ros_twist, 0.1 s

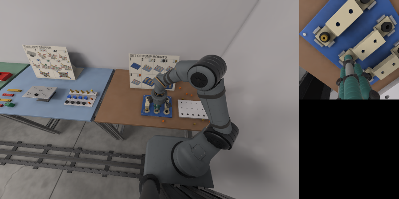R 386 150 910, 1 0 -100, 100 0 1, 20. Base. Head 5 56. Camera 11 175 1587, 56 5 -83, 9 -100 0

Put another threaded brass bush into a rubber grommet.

twist: {linear: {x: -0.060, y: -0.213, z: 0.007}, angular: {x: 0.00, y: 0.00, z: 0.00}}
gripper: {position: 0.025}
cmd_vel: {linear: {x: 0.000, y: 0.000}, angular: {z: 0.00}}
head: {pan: 0.00, tilt: 0.00}
